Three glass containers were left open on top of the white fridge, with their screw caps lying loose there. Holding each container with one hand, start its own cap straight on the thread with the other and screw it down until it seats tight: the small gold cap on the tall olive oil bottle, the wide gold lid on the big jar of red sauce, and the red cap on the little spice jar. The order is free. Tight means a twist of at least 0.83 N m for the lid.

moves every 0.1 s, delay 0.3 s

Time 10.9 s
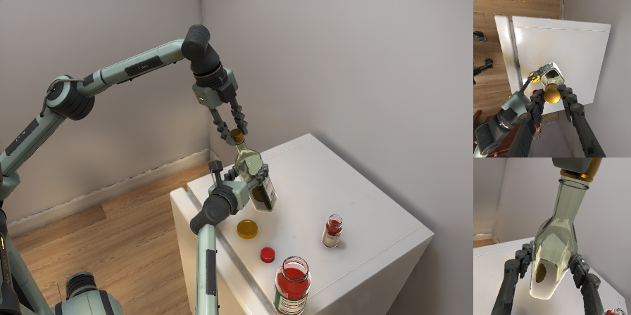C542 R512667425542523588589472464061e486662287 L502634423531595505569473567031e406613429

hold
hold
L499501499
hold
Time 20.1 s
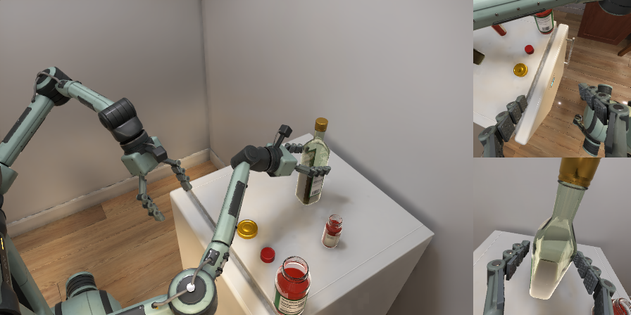C542 R557670439581539543547500412087e483659332 L465665395542588477453499412100e378628467

hold
L501500500
hold
hold
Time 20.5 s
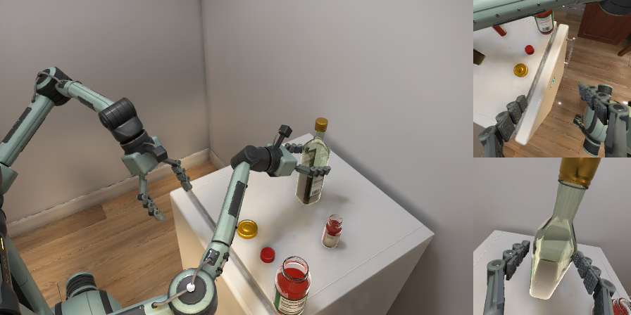C542 R557670439581539543547500412087e483659332 L465664395542588477453500412100e379628467

R495499497
R489498494
R481495489
R473495485499499499500
R470500483496495498500
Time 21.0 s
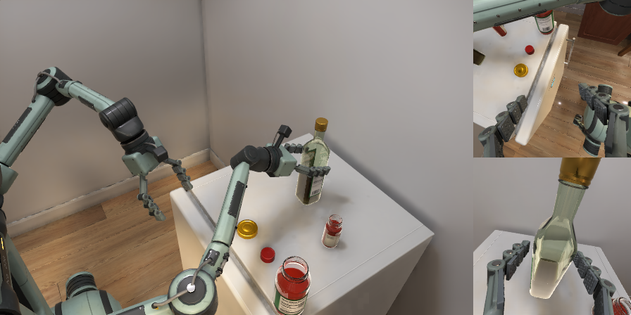C542 R556670438581539543547500412087e483659331 L465665395542588477453499412100e379628467

R470507484492490497489
R474516485486483494500
R478523486479476493500
R480525487474472493500
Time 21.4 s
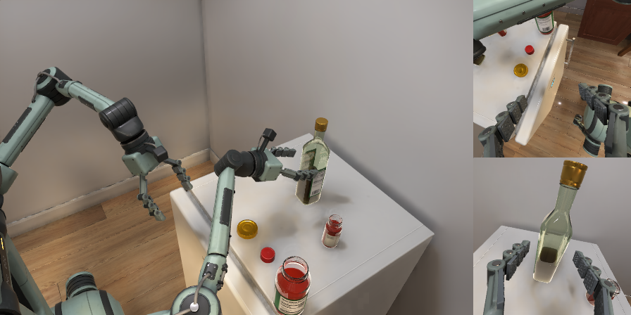C542 R545668432580539545550497413087e485659321 L465664395542588477453499412100e379628467

R480523487471471494500
R480521486469471495500
R480518485469472496500
R481515486470473498500
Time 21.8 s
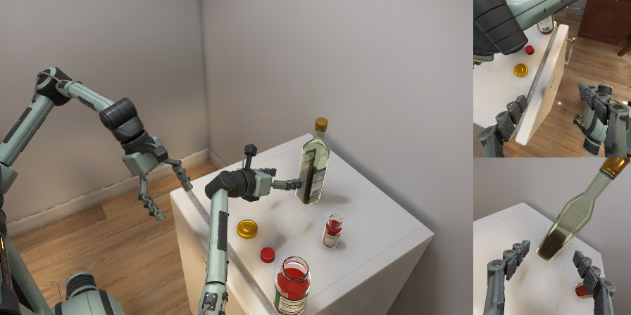C542 R535677426568546557573469439084e487659307 L465665395542588477453499412100e379628467

R482514486471474500500
R482512486472475501500
R483511487473477502500
R483509488474478504500
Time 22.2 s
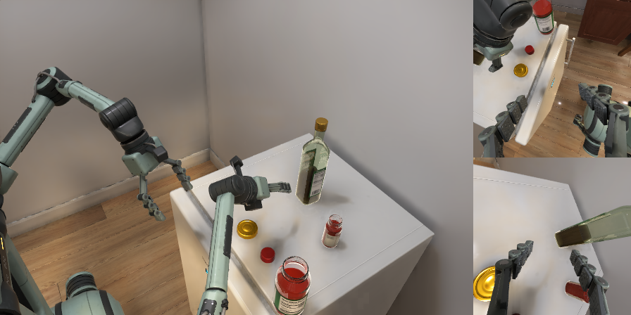C542 R526685420547569555585448493076e487652302 L465664395542588477453500412100e379628467

R484509488476480505500
R486508488478482507500
R487507488479484509500
R487506490481486510500
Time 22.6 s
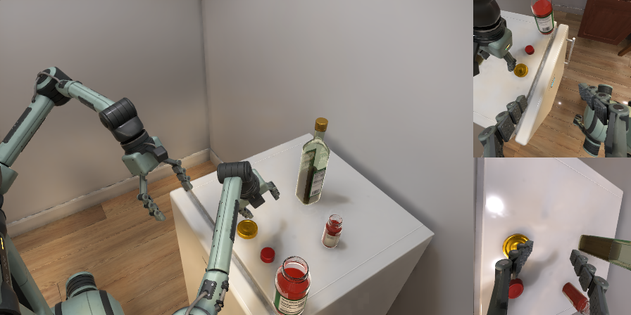C542 R519690414527589536580458543076e485647309 L465664395542588477453500412100e379628467

R488505492484489510500
R492504494489493507500
R496502496494496505500
R498501498497498502500
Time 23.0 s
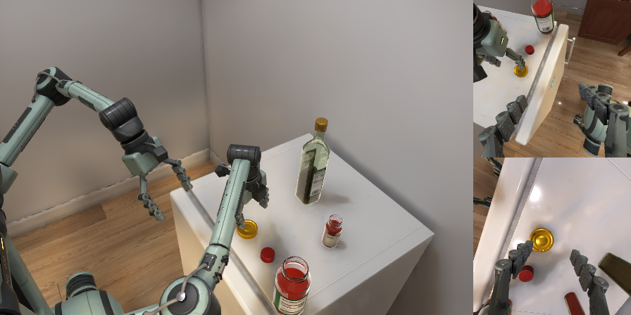C542 R513693409509599511568486571076e483645321 L465664395542588477453500412100e379628467

hold
hold
hold
R500504500
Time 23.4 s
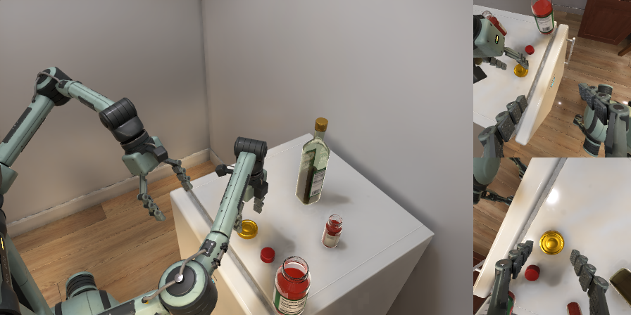C542 R510694407500600500563500577076e482645327 L465664395542588477453500412100e379628467

R501508500
R501514500
R500517500
R500518500
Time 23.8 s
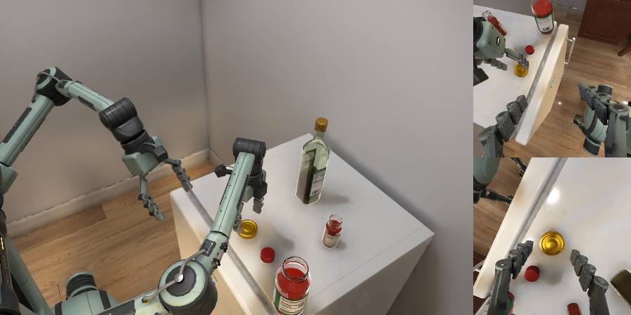C542 R510695407500600500563500578076e482645327 L465664395542588477453500412100e379628467

R500515500500501500472
R500511500
R500506500500500500500
hold
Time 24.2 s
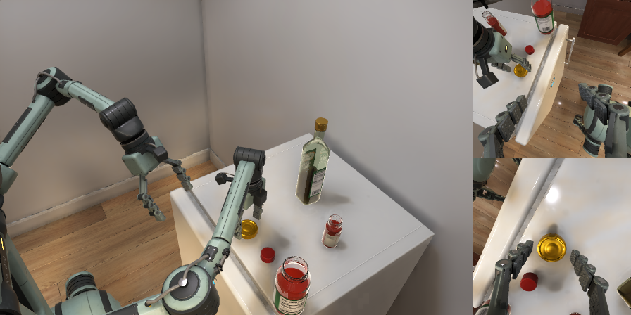C542 R510702407500600500563500577076e483649327 L465664395542588477453500412100e379628467

hold
R501500500
hold
R500500500
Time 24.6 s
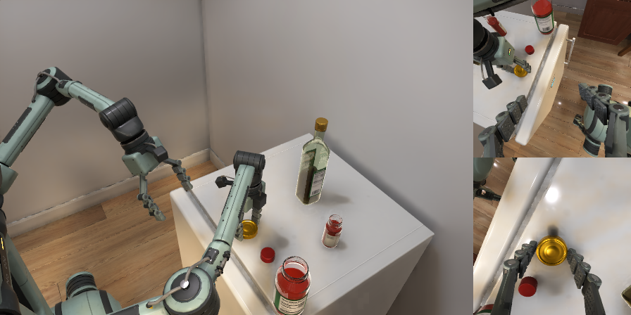C542 R510705407500600500564500577060e483650326 L465664395542588477453500412100e379628467

hold
hold
R500496500
R501490500
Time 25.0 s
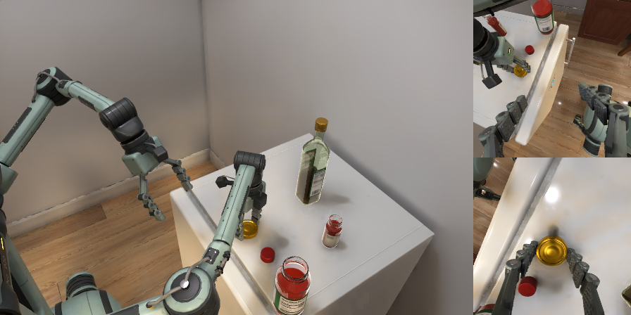C542 R510705407500600500564500577059e483650327 L465664395542588477453500412100e379628467

R506481498499498498500 L503503497498501499500
R512474496497496494500 L508506492495503499500e504507501
R522470493495492490500 L517512485490505498500e510515502
R531468489494489487500 L525518479487507496500
R536468485493486487500 L531521476485507493500
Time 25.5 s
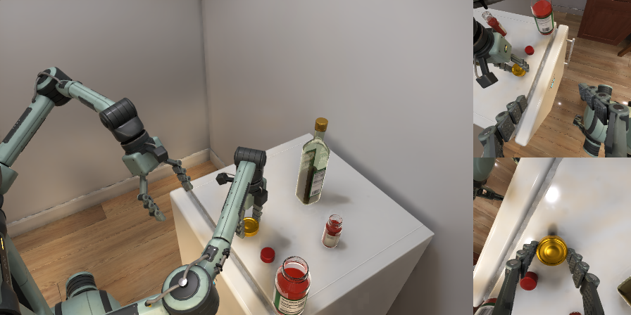C542 R511700407501600500563499578059e483648327 L465665394542587476452499412100e379628467

R536468481492484488500 L536521474484507491500
R534468477492483491500 L539519475484507489500
R532469472493482494500 L541518477485506487500
R528471467494481499500 L543517479487505485500
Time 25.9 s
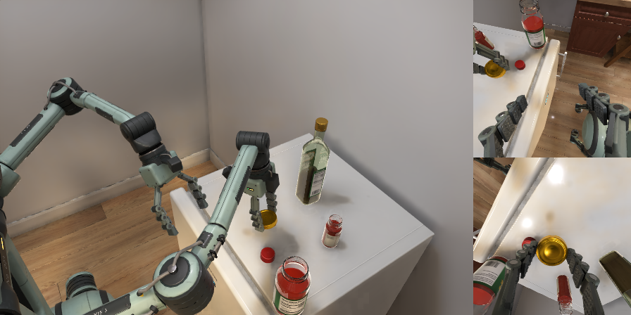C542 R524686402519598493549497587059e480640329 L475672386544579457444486418100e386638468

R524472464496479504500 L545515481489504483500
R518475462498478510500 L547513484490503481500
R513479460499478514500 L547512486491503480500
R508484463501480516500 L545510488493503480500
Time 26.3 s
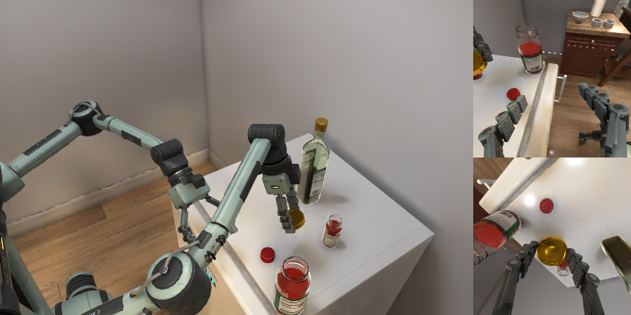C542 R537673390530595490523503597059e479634323 L493680375550559437433481428100e396656465

R504488469502483516500 L540508491495502482500
R501492479502488512500 L529505494496500487500
R500496488501493507500 L518503497497499491500
R499498495500497503500 L508501499
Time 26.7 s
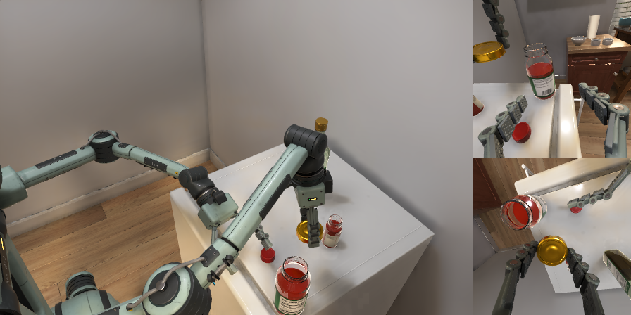C542 R544663373513599497490504599059e480632318 L513685369559535427425492435100e405677457

hold
R500500500
hold
L501501500
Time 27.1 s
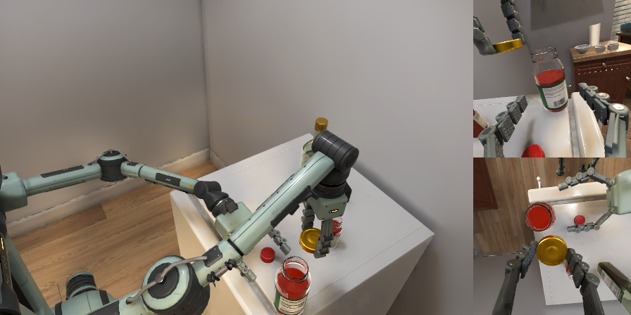C542 R544661366500600501477499597059e479632321 L522687367563523426424499436100e409687450

L502502498
L504504495
L509506491
L513508486
